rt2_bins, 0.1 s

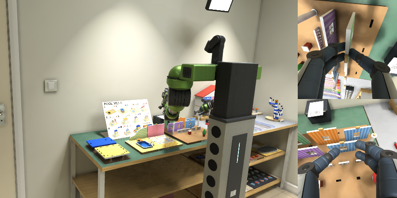R 547 -418 174, 79 -8 -61, -9 -100 2, 29, tips 0 -24 146, 12 22 147, -12 22 147. L 673 -210 129, -12 -24 -96, 99 -4 -11, 0, tips 0 9 144, 12 -8 146, -12 -8 146. Base. Camera -938 1119 680, 81 -56 -19, -56 -83 5

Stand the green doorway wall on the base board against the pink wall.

0 128 128 128 128 128 128 196 128 128 128 128 128 128 128 128 128 128 128 134 128 128 128 255 128 128 128 128 128 128 128 128 128 128 128 128
